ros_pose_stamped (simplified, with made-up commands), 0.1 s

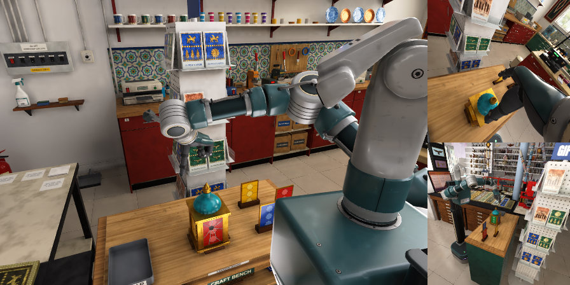R 487 219 1118, 14 4 -99, 76 -64 8, 96, tips 15 -12 123, 24 105 124, 6 106 125, -10 40 67, -21 39 59. Base. Camera -198 266 1482, 91 -15 -40, -17 -99 -2
pose: {position: {x: 0.4875, y: 0.2192, z: 1.1184}, orientation: {x: 0.903, y: 0.423, z: 0.073, w: 0.013}}
gripper: {position: 0.0960}
thumb: {thumb_x: 0.0150, thumb_y: -0.0123, thumb_z: 0.1230}
index: {index_x: 0.0239, index_y: 0.1054, index_z: 0.1243}
middle: {middle_x: 0.0061, middle_y: 0.1063, middle_z: 0.1253}
ring: {ring_x: -0.0097, ring_y: 0.0401, ring_z: 0.0665}
little: {little_x: -0.0211, little_y: 0.0390, little_z: 0.0591}
base: {forward: 0.0000, left: 0.0000, turn_left: 0.000}

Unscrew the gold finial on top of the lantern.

pose: {position: {x: 0.4843, y: 0.1989, z: 1.1018}, orientation: {x: 0.936, y: 0.351, z: 0.034, w: 0.002}}
thumb: {thumb_x: 0.0149, thumb_y: -0.0120, thumb_z: 0.1231}
index: {index_x: 0.0231, index_y: 0.1056, index_z: 0.1242}
middle: {middle_x: 0.0059, middle_y: 0.1063, middle_z: 0.1253}
ring: {ring_x: -0.0097, ring_y: 0.0402, ring_z: 0.0664}
little: {little_x: -0.0211, little_y: 0.0381, little_z: 0.0598}
base: {forward: 0.0000, left: -0.0002, turn_left: 0.000}
